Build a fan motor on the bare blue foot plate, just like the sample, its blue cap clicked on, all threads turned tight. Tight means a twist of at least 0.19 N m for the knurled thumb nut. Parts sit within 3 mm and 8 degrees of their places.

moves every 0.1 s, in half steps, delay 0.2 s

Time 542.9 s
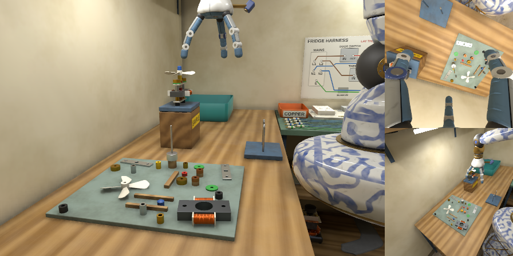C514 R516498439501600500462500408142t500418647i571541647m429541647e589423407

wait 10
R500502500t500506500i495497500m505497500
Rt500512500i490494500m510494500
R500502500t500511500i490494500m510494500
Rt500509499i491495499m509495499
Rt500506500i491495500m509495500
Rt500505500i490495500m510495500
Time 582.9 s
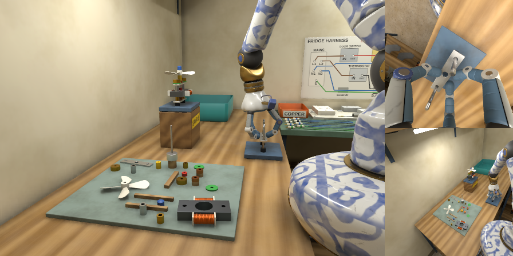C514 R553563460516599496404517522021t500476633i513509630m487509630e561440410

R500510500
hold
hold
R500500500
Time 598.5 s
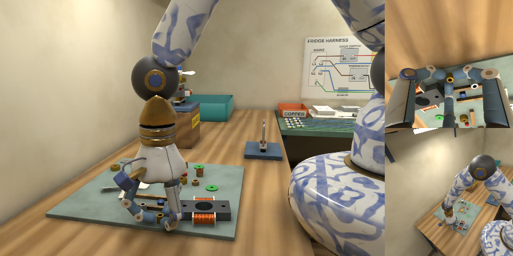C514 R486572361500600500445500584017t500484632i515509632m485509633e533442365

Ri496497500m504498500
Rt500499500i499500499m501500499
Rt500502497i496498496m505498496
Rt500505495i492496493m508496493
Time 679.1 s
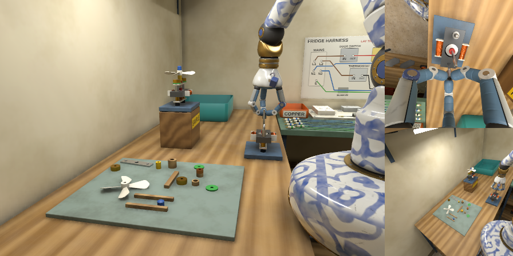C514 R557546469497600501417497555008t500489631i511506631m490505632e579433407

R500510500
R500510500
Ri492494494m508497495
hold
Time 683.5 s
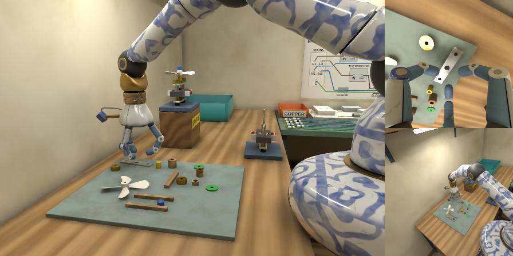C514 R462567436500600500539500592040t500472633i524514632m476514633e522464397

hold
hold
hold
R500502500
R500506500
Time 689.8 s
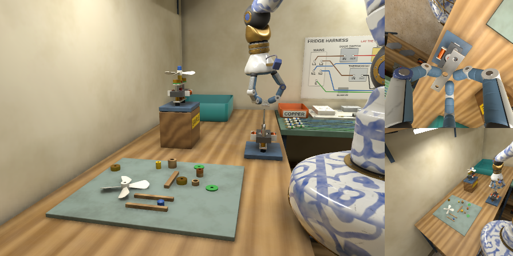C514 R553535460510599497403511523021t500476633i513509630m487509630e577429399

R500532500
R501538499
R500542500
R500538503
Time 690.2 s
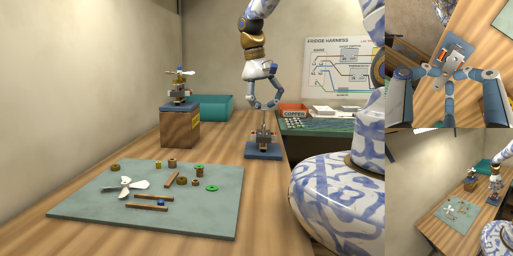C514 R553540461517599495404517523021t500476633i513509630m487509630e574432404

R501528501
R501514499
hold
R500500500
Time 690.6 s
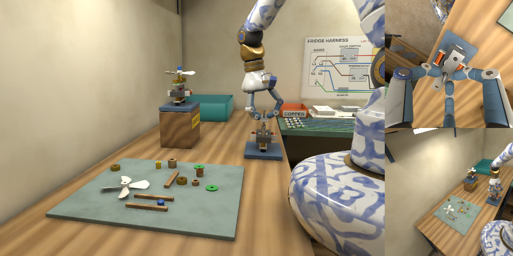C514 R553548461517598495404517523021t500476633i513509630m487509630e572434407

hold
R500500500
R500504500
R500508500
R500510500
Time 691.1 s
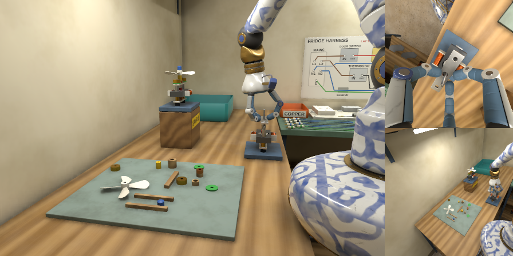C514 R553548461516599495404517523021t500476633i513509630m487509630e572435408

R500512500e505504509
R500512500
R500510500
hold
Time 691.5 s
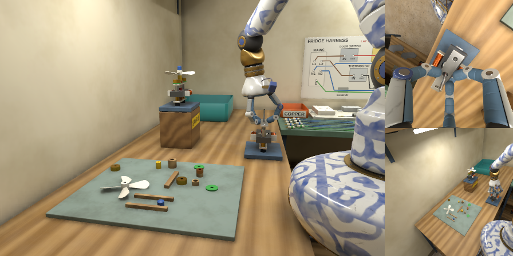C514 R553551461516599495404517523021t500476633i513509630m487509630e572435409

hold
R500502500
R500506500
R500506500
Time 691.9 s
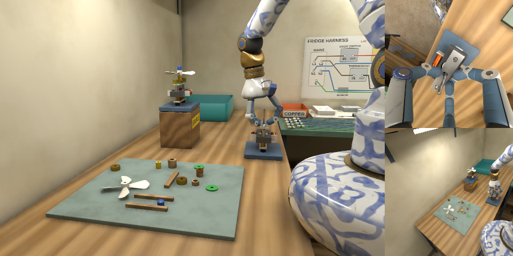C514 R553552461516599495404517523021t500476633i513509630m487509630e572436410

hold
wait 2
R500500500t500504497i499498499m500498499
R500502500t500501498i504501501m496501501
R500500500t500498500i509503502m491503502
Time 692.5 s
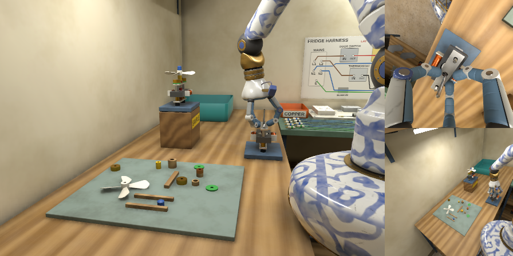C514 R553553461516599495404517523021t500476633i513509630m487509630e572436410

Rt500496500i510504502m490504502
R500496500i508504502m492504502
R500496500t500498500i504502501
R500496500
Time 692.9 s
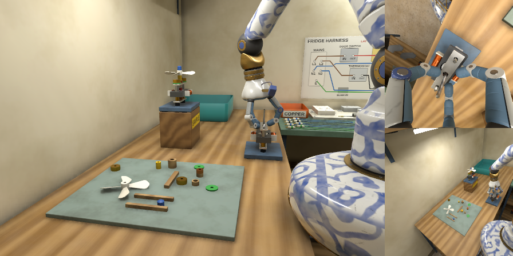C514 R553553461516599495404517523034t500474633i521512632m479512632e572436410

R500494500
R500488500
R500482500
R500480500
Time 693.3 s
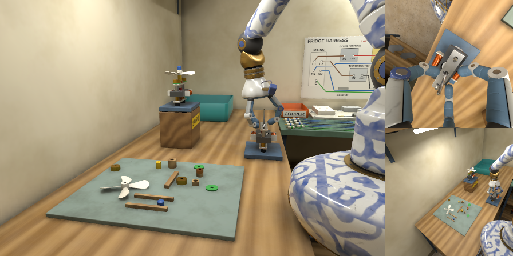C514 R553552461516599495404517523039t500472633i524513633m476514633e572436410

R500484500
R500490500
hold
hold
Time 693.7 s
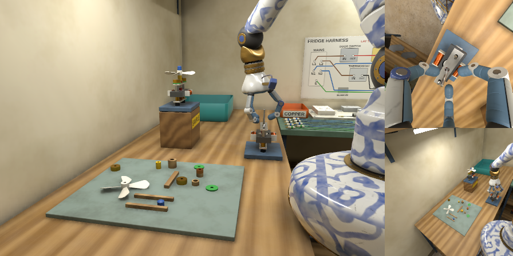C514 R553548461516599495404517523039t500472633i524513633m476514633e573435408

hold
R501482499t500507500i495498500m505497500
R501460499
R497428497i495497500
R490410490500502500500t500500499i498498499m502499499
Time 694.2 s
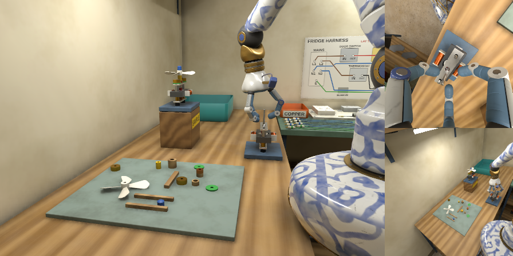C514 R553546461516599495404517523037t500474633i523513633m477514633e573434407

R461440460500510503500t500505496i491494494m509495494
R429490429501518507500t500499500i499499500m501499500
R414524413502520509500t500504498i493496496m507496496
R412538410502522509500t500499502i503502503m498501503
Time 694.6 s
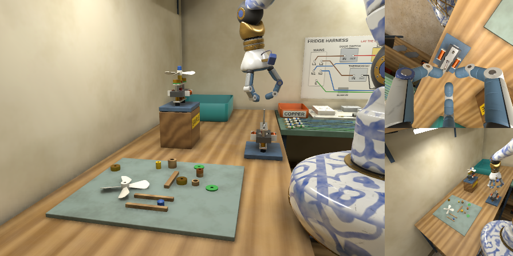C514 R550532457515599495405516526024t500479632i517510631m482510631e575429398

R410544409504524510500m498501502
R410546409504522510500
R412546410504522510500
R413548412504522510500
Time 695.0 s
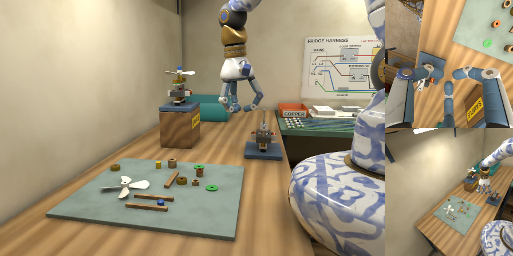C514 R530539438509600497410509542021t500481632i516509632m485509632e570428392

R420556419504520510500
R432566429502518509500
R454570453
R474566475
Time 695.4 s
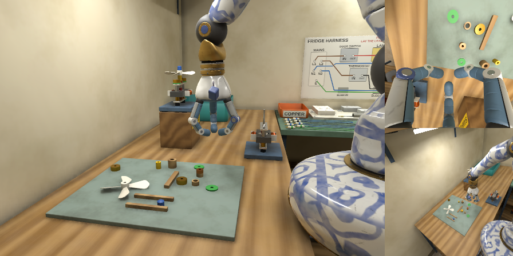C514 R512550419503600499417502556023t500480632i517510633m483510632e561430390

R489550488500500503500
R495530494
R499514499
hold
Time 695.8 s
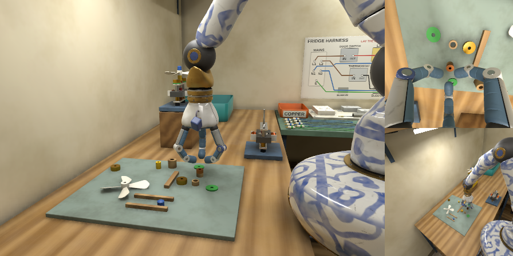C514 R505563412501600500420501560023t500480632i517510633m483510632e550435393

hold
hold
hold
R499512499
R499522496
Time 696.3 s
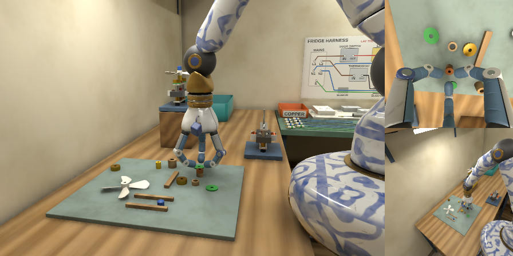C514 R505565412500600500420500560023t500480632i517510633m483510632e549436394

R497524497
R500520500
hold
hold
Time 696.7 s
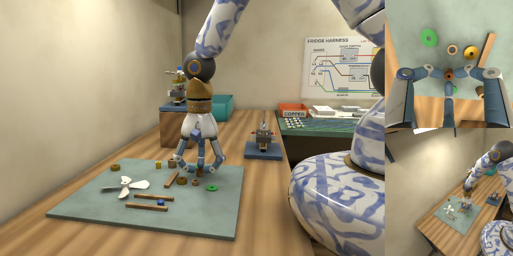C514 R504569411500600500420500560023t500480632i517510633m483510632e547438395

R500500500
hold
Rt500503500i497499500m502499500
Rt500505500i495498500m504498500
Rt500505500i495497500
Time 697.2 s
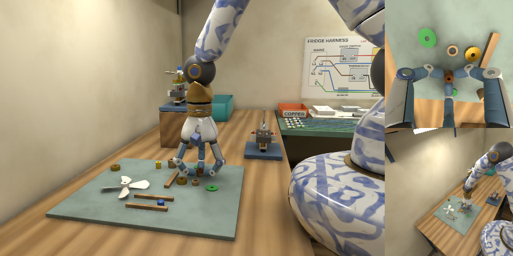C514 R504570411500600500420500560023t500480632i517510633m483510632e546439395

Rt500504500i496497500m504498500
Rt500499500i500499500m504498500
Rt500500499i498498498m502499499
Rt500503497i494496495m505497496
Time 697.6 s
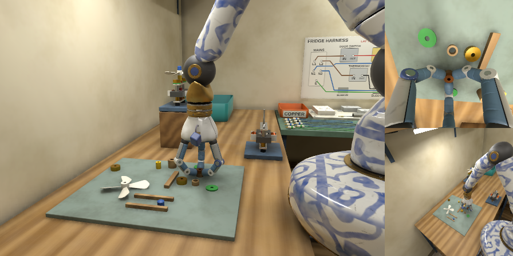C514 R504570411500600500420500560015t500485633i513508633m486508633e546439395

Rt500506497i492496495m506497495
hold
Rm505497497
hold
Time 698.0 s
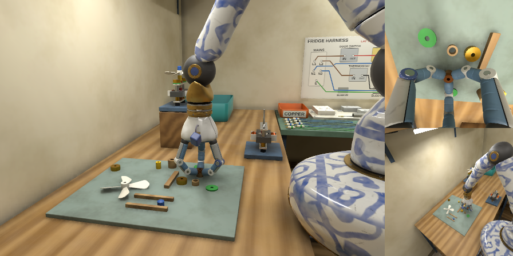C514 R504570411500600500420500560013t500485632i513507632m488507632e546439395

hold
R501484501i494496496
R506464503
R514436512500498500500
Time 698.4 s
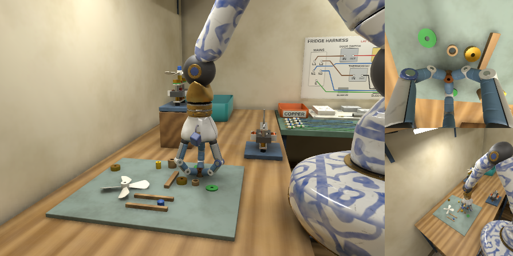C514 R504570411500600500420500560012t500485632i512507632m488507632e546439395

R525414524500496500500
R546410544500490500500t500505497m505496496
R567420564499484499500t500506496i492495494m506495495
R579432574499480499500i491494494m507494495
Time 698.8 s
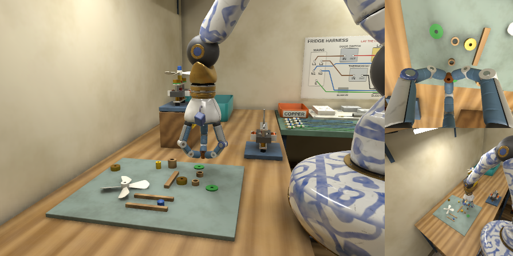C514 R507557414499600500419499559012t500485632i512507632m488507632e556432392

R585440580500480497500i492494494m507495495
R586444581500480497500
R584444583500478497500i493494495
R584444583501478499500
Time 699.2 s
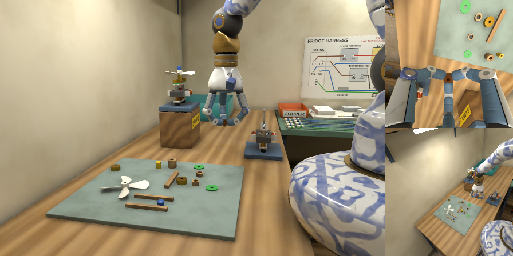C514 R523542429499600500412499547012t500485632i511507632m488506631e571426388

R586448581501480499500
R583460578500480497500
R576478574500482497500
R556510555501488499500e514510536
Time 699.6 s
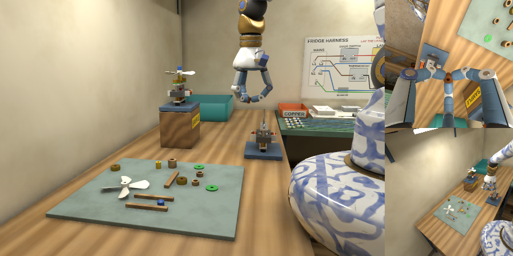C514 R542530447499600500405499532012t500485632i511507632m488506631e578425387

R534536534
R516536518i495495496m506496496
R507526507i494494496m507496496
R503514500500500500500i495494496m506496496
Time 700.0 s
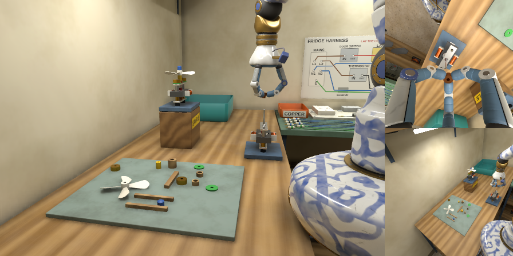C514 R554531459499600500403500523012t500485632i511507632m488506631e581427394

Rt500505497i496495497m504497497
hold
hold
hold
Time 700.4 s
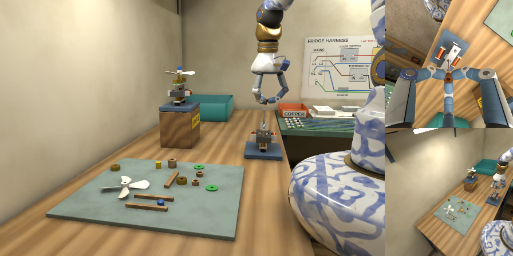C514 R555535460500600500403500523012t500485632i512506632m488507631e581427396

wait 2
R499502501499500499500
R499506501494500497500
R499508501493500495500
R500510500
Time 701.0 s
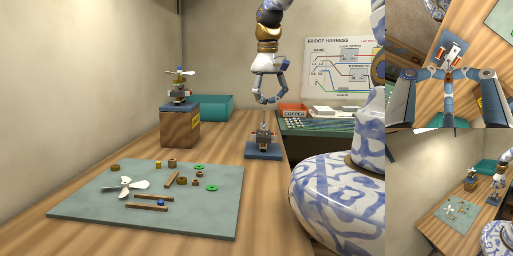C514 R555535460500600500403500523012t500485632i512506632m488507632e581428397

R500510500
R500512500
R500512500
R499510499
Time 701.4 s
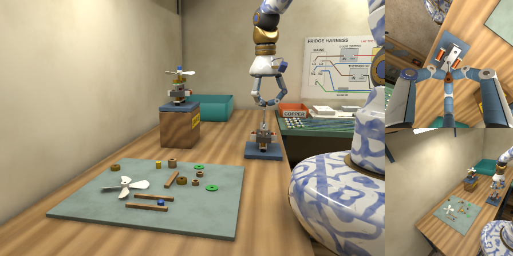C514 R555537460502600497403503523012t500485632i512506632m488507632e580429399

R499506499
hold
hold
R501512501
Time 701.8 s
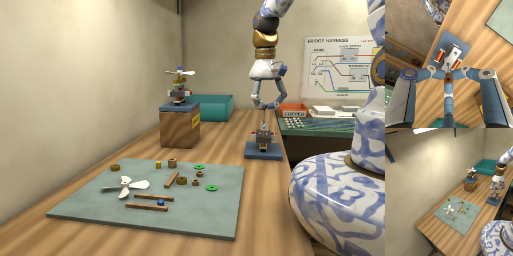C514 R555539460502600497403503523012t500485632i512506632m488507631e579429400

R501528501
R501540501
R500544500
R500536500t500505496i494495496m504496497
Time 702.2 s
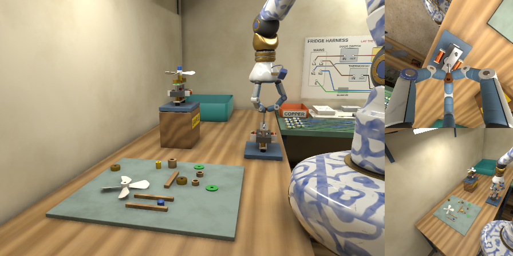C514 R555542460502600497403503523012t500485632i512506632m488507631e579430402

R500522500
R500510500i495496496
Rt500505497m504497498
hold
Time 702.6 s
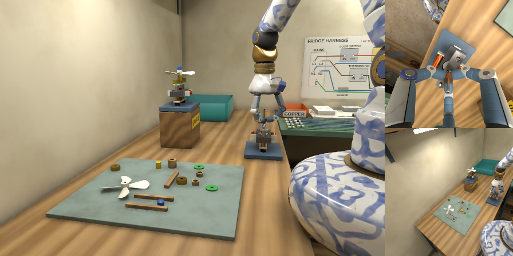C514 R555550460502600497403503523012t500485632i512506632m488506631e578433406

hold
hold
hold
R501500499
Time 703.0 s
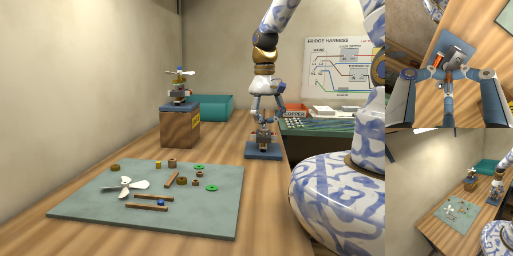C514 R555550460502600497403503523012t500485632i512507632m487506632e578433406

hold
R501504499
R500508500
R500510500
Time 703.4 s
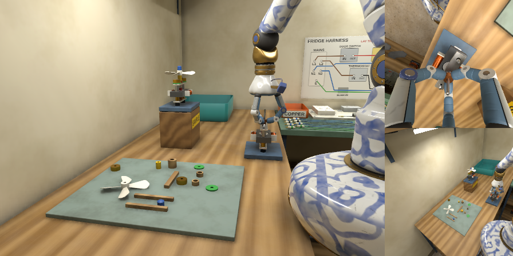C514 R555550460502600497403503523012t500485632i512507632m487507632e578433406

R500508500
R500498500i495495496m505496496
Rt500506497i494494496m506495496
hold
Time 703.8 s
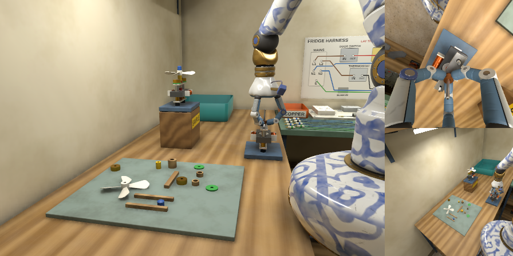C514 R555552460502600497403503523012t500485631i512507632m487507632e578433407

hold
hold
hold
R500500500t500505497i495495496m504497497
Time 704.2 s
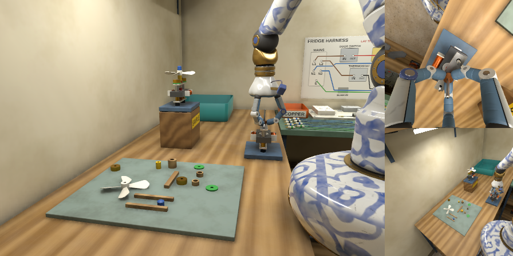C514 R555551460502600497403503523012t500485631i512506632m488506632e578433407

R500504500
R500506500
hold
hold
R501502499t500504498i497497498m503497498
